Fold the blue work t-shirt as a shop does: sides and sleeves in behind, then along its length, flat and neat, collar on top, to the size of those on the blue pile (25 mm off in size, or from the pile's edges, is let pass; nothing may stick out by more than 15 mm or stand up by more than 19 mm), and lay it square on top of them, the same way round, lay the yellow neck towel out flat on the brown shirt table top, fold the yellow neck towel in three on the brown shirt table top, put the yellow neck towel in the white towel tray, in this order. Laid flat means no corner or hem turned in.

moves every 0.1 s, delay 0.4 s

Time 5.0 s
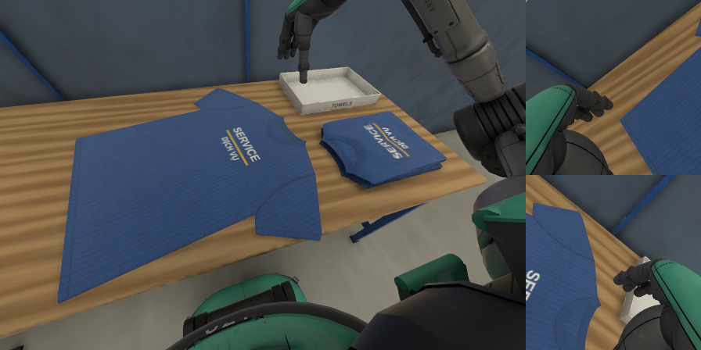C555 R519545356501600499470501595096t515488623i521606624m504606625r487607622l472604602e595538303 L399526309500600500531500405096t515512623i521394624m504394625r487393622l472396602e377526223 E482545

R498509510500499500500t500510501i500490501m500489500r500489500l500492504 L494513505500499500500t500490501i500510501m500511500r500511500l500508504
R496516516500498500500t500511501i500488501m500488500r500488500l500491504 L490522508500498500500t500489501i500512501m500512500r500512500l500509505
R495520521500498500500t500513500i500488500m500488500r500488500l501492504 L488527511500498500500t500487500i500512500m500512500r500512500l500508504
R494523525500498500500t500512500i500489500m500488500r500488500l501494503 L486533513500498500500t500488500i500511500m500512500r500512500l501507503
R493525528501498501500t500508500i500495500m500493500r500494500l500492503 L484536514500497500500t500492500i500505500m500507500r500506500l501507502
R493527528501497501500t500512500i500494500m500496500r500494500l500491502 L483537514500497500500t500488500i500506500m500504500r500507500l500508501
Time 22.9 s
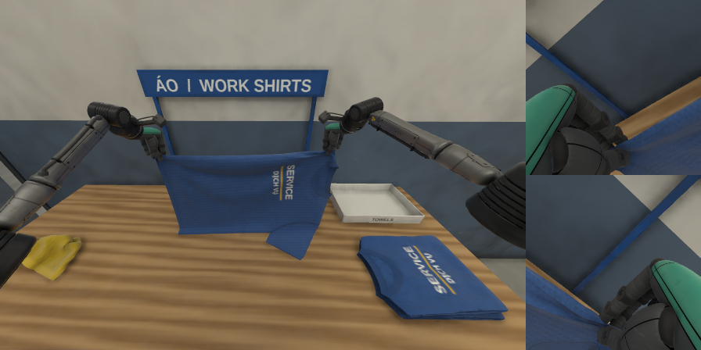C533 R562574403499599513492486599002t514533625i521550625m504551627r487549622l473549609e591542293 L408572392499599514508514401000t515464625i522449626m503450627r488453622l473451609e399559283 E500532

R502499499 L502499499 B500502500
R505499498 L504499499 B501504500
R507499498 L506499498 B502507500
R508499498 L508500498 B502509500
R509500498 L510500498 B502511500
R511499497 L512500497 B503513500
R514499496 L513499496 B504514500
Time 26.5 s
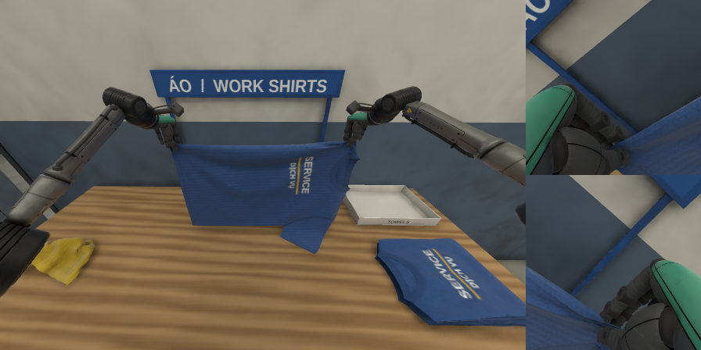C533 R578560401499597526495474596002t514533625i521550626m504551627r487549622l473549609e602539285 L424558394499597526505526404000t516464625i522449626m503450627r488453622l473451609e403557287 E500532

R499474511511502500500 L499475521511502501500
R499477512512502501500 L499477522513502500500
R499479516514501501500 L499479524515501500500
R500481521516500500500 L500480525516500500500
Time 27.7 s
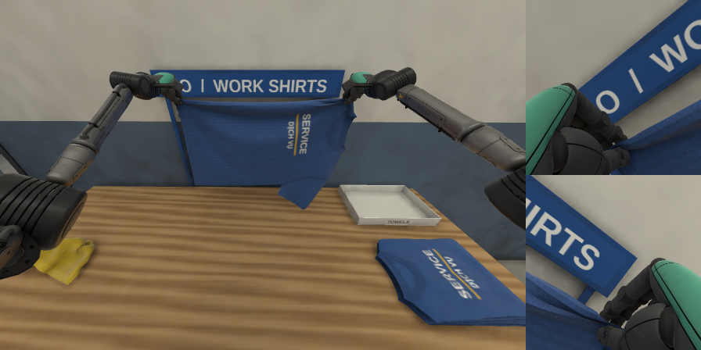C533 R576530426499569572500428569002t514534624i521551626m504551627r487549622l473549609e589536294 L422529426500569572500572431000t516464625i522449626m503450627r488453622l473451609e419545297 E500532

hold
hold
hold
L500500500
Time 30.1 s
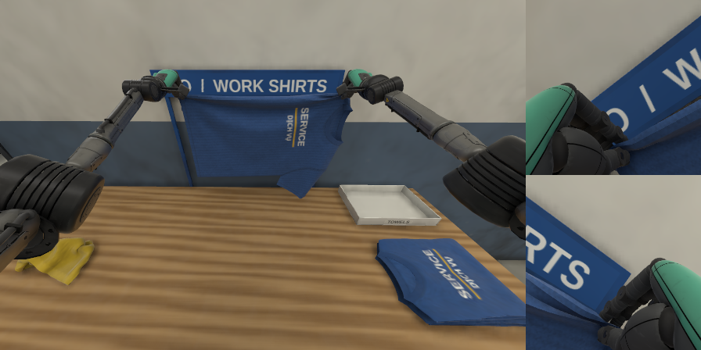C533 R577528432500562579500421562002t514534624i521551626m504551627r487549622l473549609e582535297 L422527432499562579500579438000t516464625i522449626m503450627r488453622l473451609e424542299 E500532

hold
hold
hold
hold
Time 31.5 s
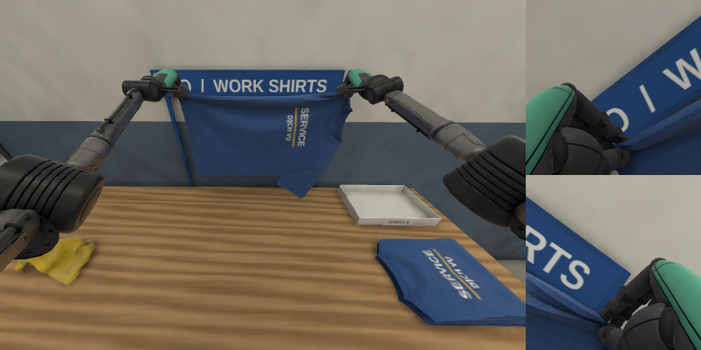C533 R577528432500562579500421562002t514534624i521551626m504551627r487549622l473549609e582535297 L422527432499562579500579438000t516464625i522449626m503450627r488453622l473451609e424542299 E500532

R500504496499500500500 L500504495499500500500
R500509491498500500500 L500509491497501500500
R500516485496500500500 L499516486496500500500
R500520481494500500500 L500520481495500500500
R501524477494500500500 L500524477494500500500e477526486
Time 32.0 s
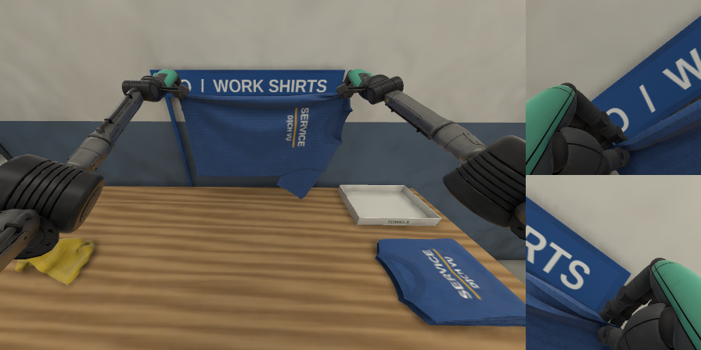C533 R577528432500562579500421562002t514534624i521551626m504551627r487549622l473549609e583535297 L422527432499562579500579438000t516464625i522449626m503450627r488453622l473451609e423543299 E500532

R500526475494499500500 L500526475494500499500
R500526474494499500500 L500527473494500500500
R500526473494500500500 L500527473494501500500
R500527473494500500500 L500527473494501500500
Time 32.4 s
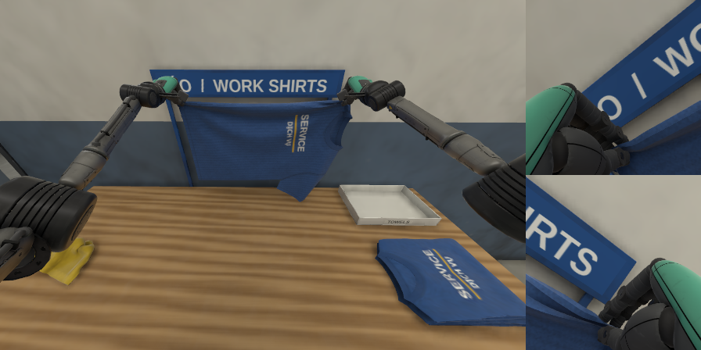C533 R577536426500567574500426567002t514534624i521551626m504551627r487549622l473549609e594542291 L422534425499567574500574433000t516464625i522449626m503450627r488453622l473451609e415554294 E500532

R500527473494499500500 L500527473494500500500
R500526472494499500500 L499526472494500500500
R500526472494500500500 L499526472493500500500
R500526472493500500500 L500525472493500499500
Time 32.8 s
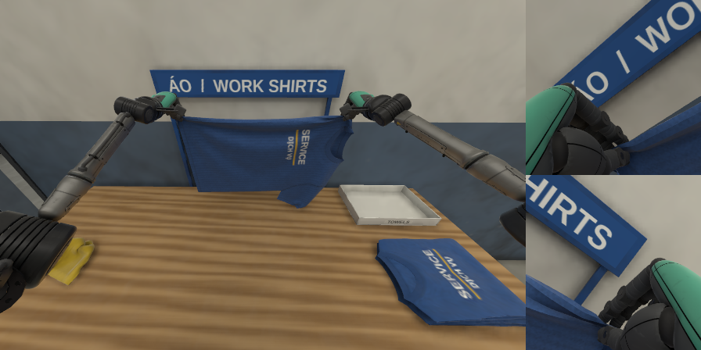C533 R577548414500573569500431573002t514534624i521551626m504551627r487549622l473549609e604547283 L423546414500573569500569427000t516464625i522449626m503450627r488453622l473451609e406564286 E500532

R500526472493500500500 L500525472494500499500
R500526472494500500500 L500526472494500500500
R500527472494500500500 L499526472494500500500e483505477
R500526472494499500500 L499525472494501500500
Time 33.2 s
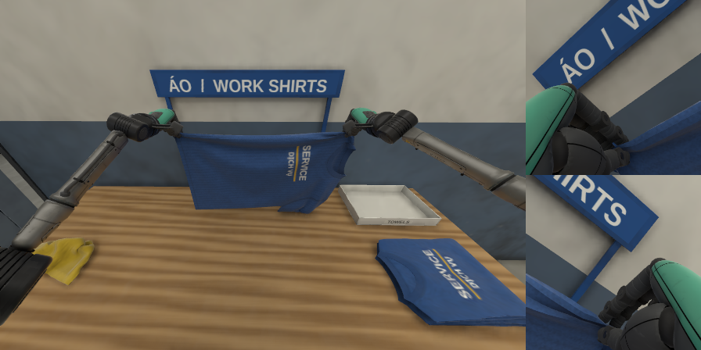C533 R577559402500578562500438578002t514534624i521550626m504551627r487549622l473549609e612550275 L422558402499579562500562421000t516464625i522449626m503450627r488453622l473451609e399570278 E500532

R500526472493499500500 L499526471493501500500
R500525473494500500500 L500526471493500500500
R501525473494500500500 L500526472494500500500
R501526473494500500500 L499526473494500500500
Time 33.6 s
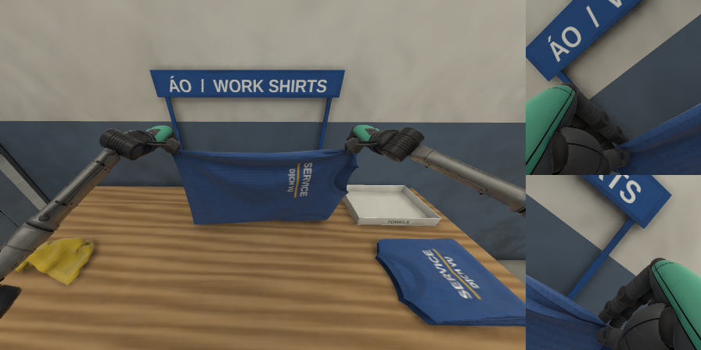C533 R577571390500583555500445583002t514534624i521550626m504551627r487549622l473549609e617552266 L422569390500583555501555417000t516464625i522449626m503450627r488453622l473451609e392573268 E500532

R500526472494500500500 L499526473494500500500
R500526472494500500500 L500525472494500500500
R500526473494500500500 L500525472494500500500
R500526473494500500500 L500526473494500500500
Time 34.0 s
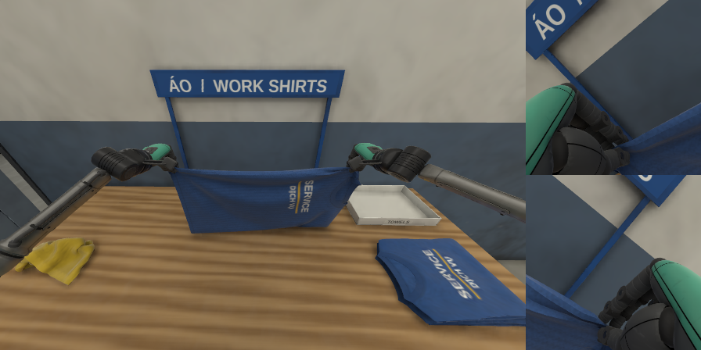C533 R577582378500588548500452588002t514534624i521550626m504551627r487549622l473549609e621552259 L423580378500588548500548412000t516464625i522449626m503450627r488453622l473451609e387574258 E500532

R500526473495500500500 L499527473495500500500
R501527474 L499527473
R500526475 L500525474
R500519481499499500500 L500518480499500500500
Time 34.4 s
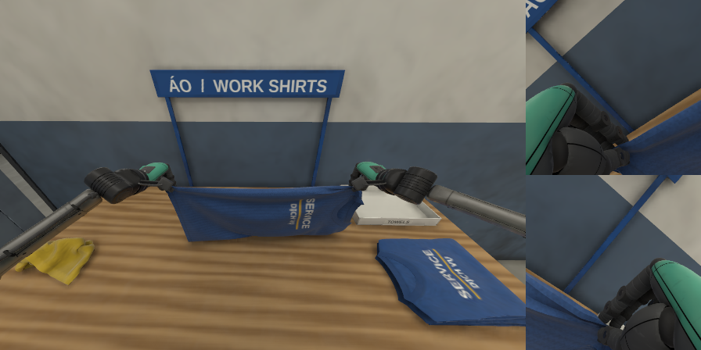C533 R577593366500591541500459591002t514534624i521550626m504551627r487549622l473549609e624551252 L423592365500591540500540409000t516464625i522449626m503450627r488453622l473451609e382573249 E500532

R500511488 L500510488e495492492
R500507493 L500507493
R500506495e500504496 L500507494
R500506494e500507494 L500506494
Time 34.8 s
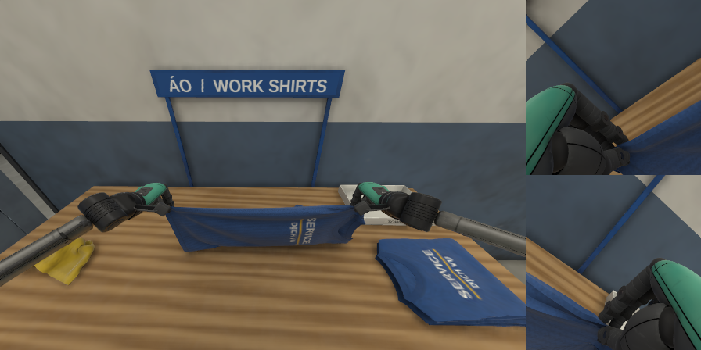C533 R577604355500593538500462593002t514534624i521550626m504551627r487549622l473549609e626550246 L423603354500593537500537407000t516464625i522449626m503450627r488453622l473451609e379570239 E500532

R497506493e499514493 L500506493
R496506494500499500500e498520491 L500507492
R499507493e496526487 L499507493
R501509491e492537480 L499508491
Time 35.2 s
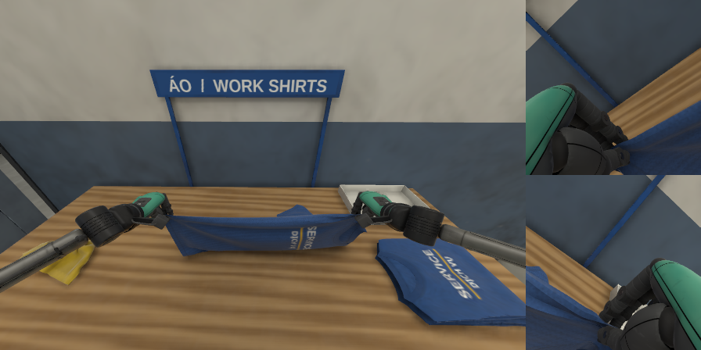C533 R577608352500593537500463593002t514534624i521550626m504551627r487549622l473549609e627551243 L423606351500593537500537407000t516464625i522449626m503450627r488453622l473451609e378568237 E500532

R502512488499501500500e487546474 L500511488499500500500
R504513486e482547471 L500513486
R503514485e478545470 L500514485
R501519481e466552464 L500519480
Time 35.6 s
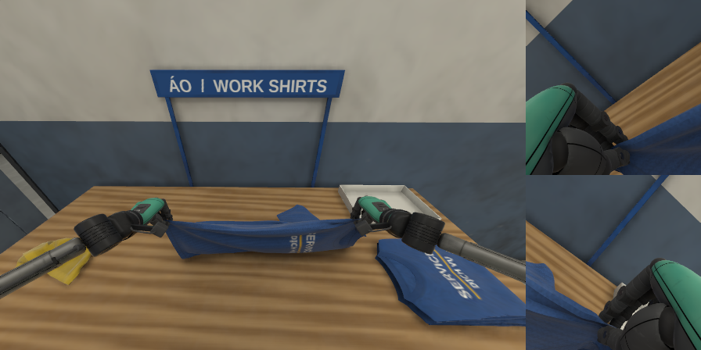C533 R576611349499593537499463593002t514534624i521550626m504551627r487549622l473549609e625563238 L423609348500593537500537407000t516464625i522449626m503450627r488453622l473451609e377567235 E500532

R501524476e453555458 L499524476
R502527473500501499500e449546457 L499526473499500500500
R501527472e454531461 L499527472
R500528473499500499500e462518465 L500527473
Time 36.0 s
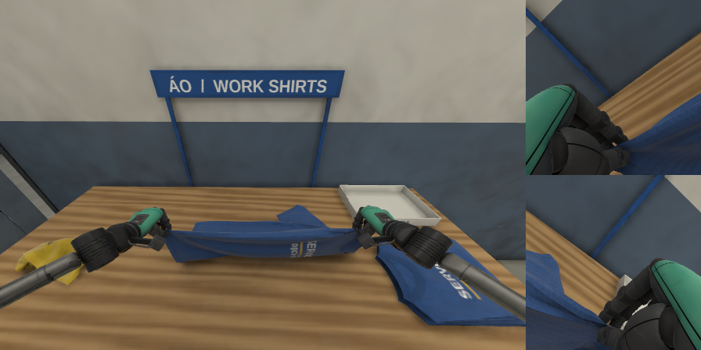C533 R577617343499593536499464593002t514534624i521550626m504551627r487549622l473549609e614583224 L423615342500593536500536407000t516464625i522449626m503450627r488453622l473451609e376566230 E500532

R500528474e469509469 L500528473
R501528474e475503471 L501528473499500500500
R500528474499500500500e480499473 L500528473
R500528474e484495475 L500527474
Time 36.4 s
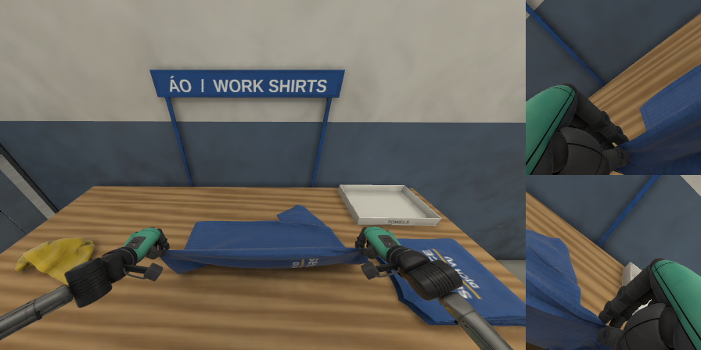C533 R577628331500593536500464593002t514534624i521550626m504551627r487549622l473549609e595598207 L423627331500593536500536407000t516464625i522449626m503450627r488453622l473451609e378568220 E500532

R500528474e487493477 L500528474499500500500
R501529474e490492479 L501528474
R501528475 L500528474
R501526477499500501500 L500526476
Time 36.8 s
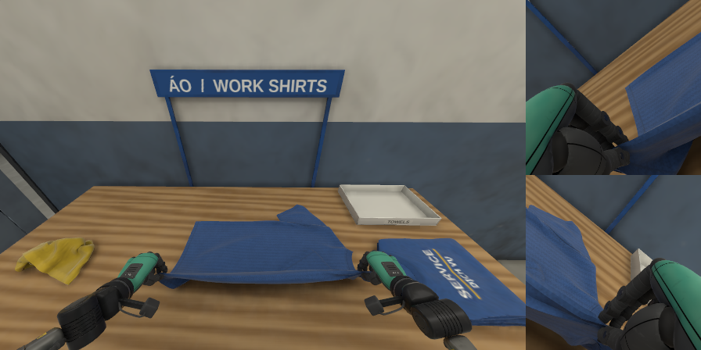C533 R577640320500594535500465594002t514534624i521550626m504551627r487549622l473549609e586597195 L423639319500594535500535406000t516464625i522449626m503450627r488453622l473451609e383573209 E500532

R501524479 L500524479
R501519484 L501519484
R501514488 L500514488
R501507494500499501500 L500507493
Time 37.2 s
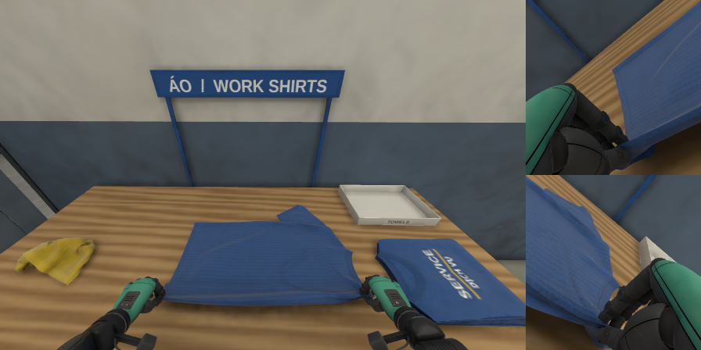C533 R577652309500594535500465594002t514534624i521550626m504551627r487549622l473549609e583594187 L423651308500594534500534406000t516464625i522449626m503450627r488453622l473451609e391578198 E500532

hold
L500500500
R500500500
hold
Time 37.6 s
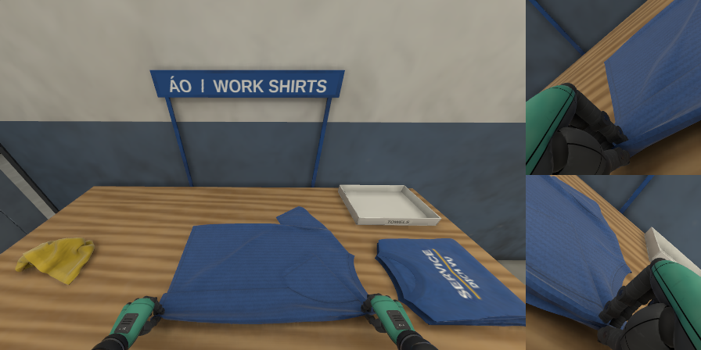C533 R578660302499594534500466594002t514534624i521550626m504551627r487549622l473549609e583592185 L423658302500594534500534406000t516464625i522449626m503450627r488453622l473451609e397581192 E500532

hold
hold
hold
E500502
E500517
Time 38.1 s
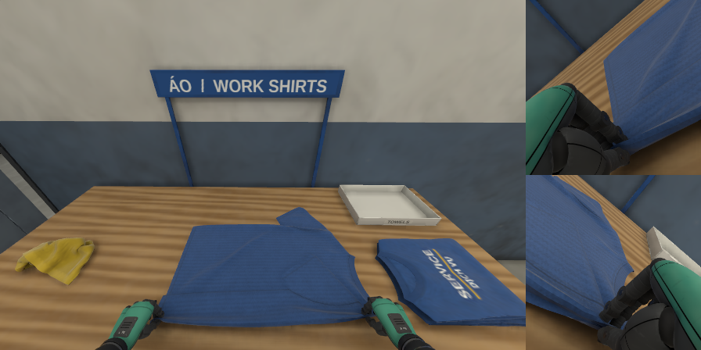C533 R578660302498594534499466594002t514534624i521550626m504551627r487549622l473549609e584591185 L423659301500594534500534406000t516464625i522449626m503450627r488453622l473451609e397581192 E500532

E500545
E500574
E500591
E500585
E500559
hold
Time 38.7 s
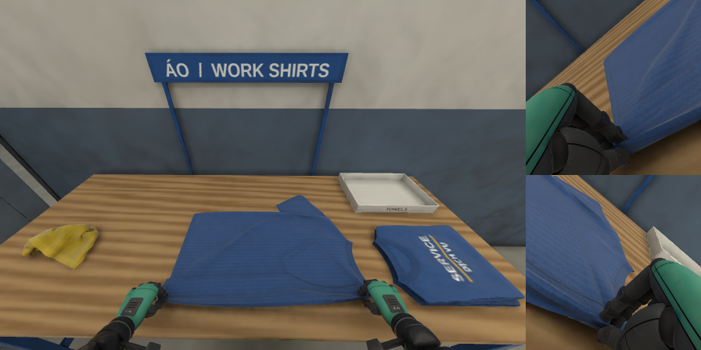C541 R578657303498594534499466594002t514534624i521550626m504551627r487549622l473549609e584588186 L423655302500594534500534406000t516464625i522449626m503450627r488453622l473451609e397578193 E500540

hold
hold
hold
hold
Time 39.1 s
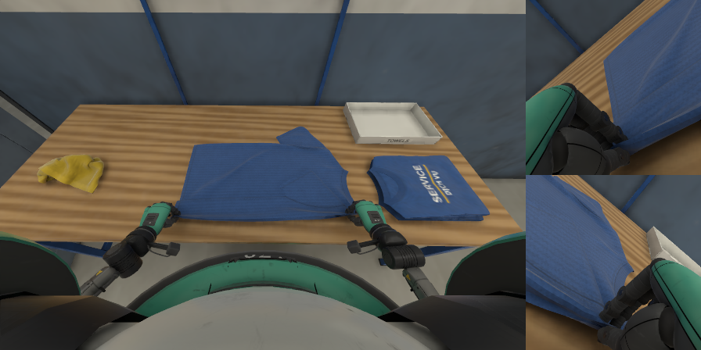C558 R578651307498594534499466594002t514534624i521550626m504551627r487549622l473549609e584582190 L423649306500594534500534406000t516464625i522449626m503450627r488453622l473451609e397572196 E500557

hold
Lt506454474
Rt505534484i498483492m500492494r500503500l498505501 L500499500t504465482i497518491m502508494r499495500l498495501
R500499500t502510495i500506500m499509499r500514500l498511501 Lt501490495i499496500m501490500r499486501l497485501
Rt501491500i500519500m500522501r500520501l499524500 Lt499512499i499483500m501480499r499478501l499478500
Rt501486500i500522499m501517499r500519499l500517500 Lt499518500i499480499m500482499r500483500
Rt500481501i499520498m501515498r501511499l502513499 Lt499521501i499480498m500485499r501492499
Rt500491501i500508500m500505499r501505499l502506499 Lt500510500i499491499m500494499r501493499l501494499
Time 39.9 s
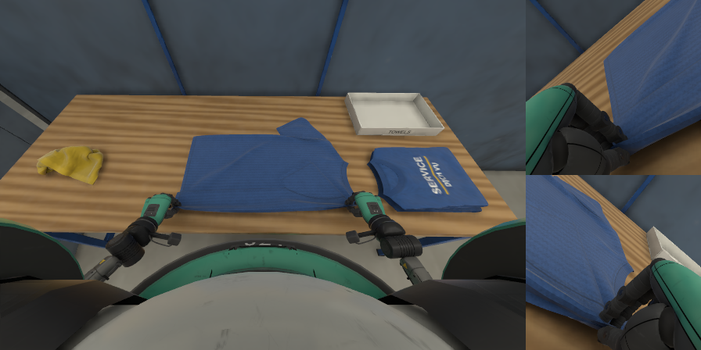C559 R578651307498594534499466594002t514534624i521551626m504552626r487551622l472552610e584582190 L423649306500594534500534406000t516463625i523448626m504449626r487451622l472449610e397572197 E500558

Rt500498500i500501500 Lt500502500i500498500m500498500
Rr500501500l500502500 Li500502501
Rt500501500i500498500m500499500 L500499500
R500499500 Lt500499500i500501500
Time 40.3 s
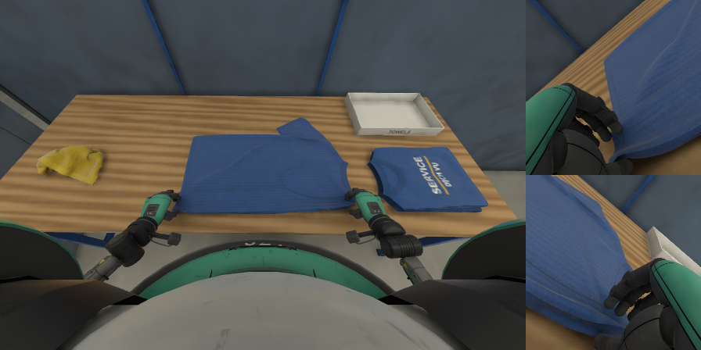C559 R578650307498594534499466594037t515521624i521574625m504572625r487571622l472572610e584582190 L423649306500594534500534406037t515479624i521427625m504428625r487432622l472429610e397572197 E500558

L500499500
R500499499 L500499500
R500499499 L500498499
R500498499
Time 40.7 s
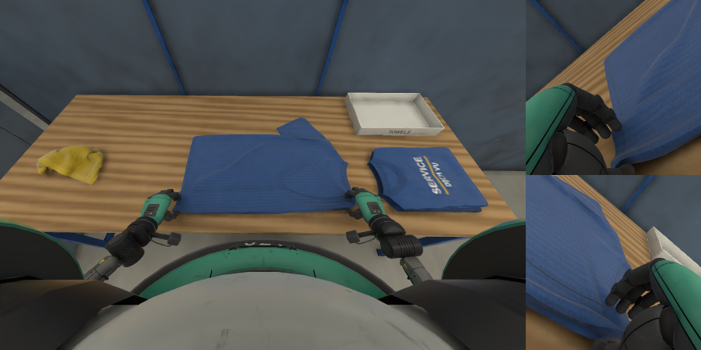C559 R578650307498594534499466594037t515521624i521572625m504573626r488573622l472575609e584582190 L423649306500594534500534406037t515479624i521427626m504427625r488427622l472425609e397571197 E500558

hold
L500499500
hold
hold
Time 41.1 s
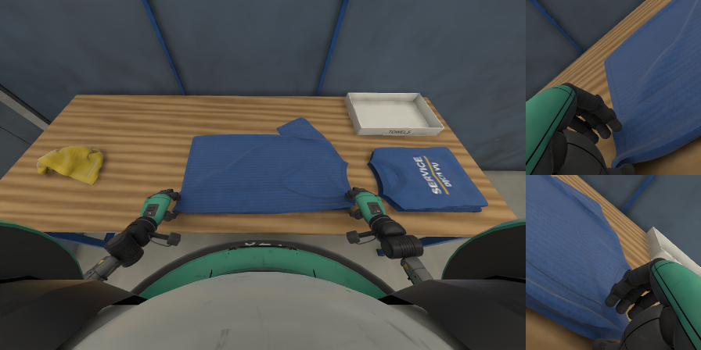C559 R578650307498594534499466594036t515521624i521572625m504572625r488573622l472575609e584582190 L423648306500594534500534406036t515479624i521428625m504427625r488427622l472425609e397571196 E500558

R500499500
hold
hold
R500500500
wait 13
R506499498499501499500t500498500i500503500m500503500r500503500l500503500 L492499498t500502500i500498500m500498500r500498500l500497500
R513498496t500496500i500504500m500504500r500504500l500504500 L484498496499500500500t500504500i500496500m500496500r500496500l500496500
R519496497498501499500 L478496496497500500500
R523492499496500499500 L477491499496500500500
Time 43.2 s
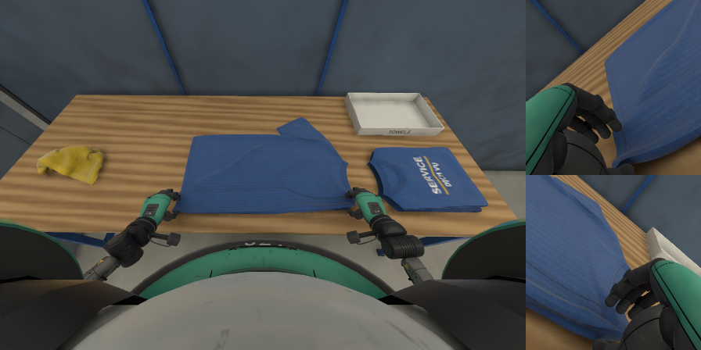C559 R578650306498594534499466594036t515521624i521572625m504572625r488573622l472575609e584582190 L423648306500594534500534406036t515479624i521428625m504427625r488427622l472425609e397571196 E500558

R525482506494500500500 L480482504494500500500
R522473512492500500500 L484474510492500500500
R515469513492500500500 L489469515492500500500
R507468513492500500500 L493469517492500501500e480471525
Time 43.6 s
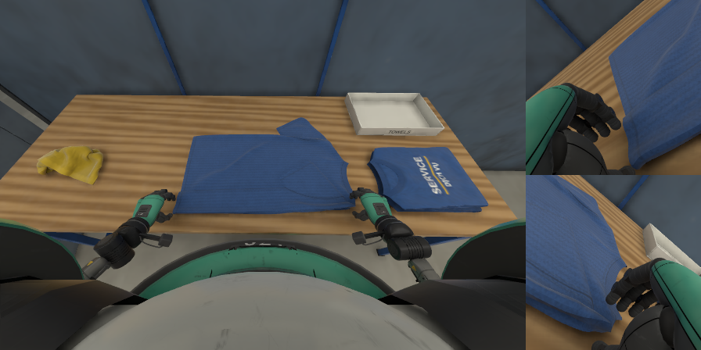C559 R584649305500595532500468595043t515518624i521576625m504576626r488576622l472579609e590578190 L416647305500595532500532405043t515482624i521424625m504424625r487423622l472422609e391564198 E500558

R501469513493500500500 L495470519493500501500e490485515
R498469515494500500500e523490521 L496470520494500500500e494492513
R495470519494500500500e529487529 L497471522494500500500e494494516
R494472524494500500500 L498472524494500500500e494496520
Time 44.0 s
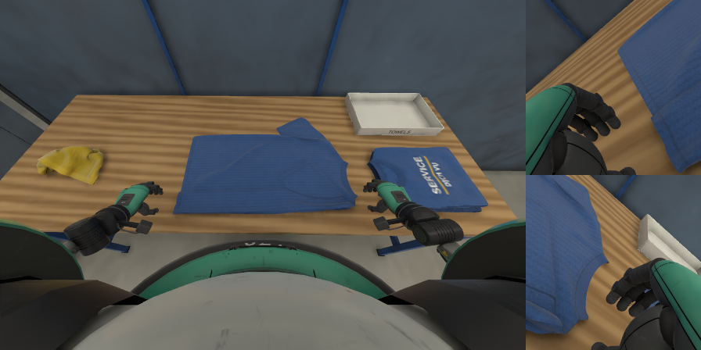C559 R592638309500598521500479598044t515517624i521576625m504576626r488577622l472579609e602572195 L410636309500598522500522402044t515483624i521424625m504423625r487423622l472422609e378548209 E500558

R492473528494499500500 L500473526494499500500e494497525
R490473530494499500500 L502473528494499500500e494497529
R489476529494500500500 L503475527494500499500e494495529
R490477528495500500500 L503478525495500499500e495490531
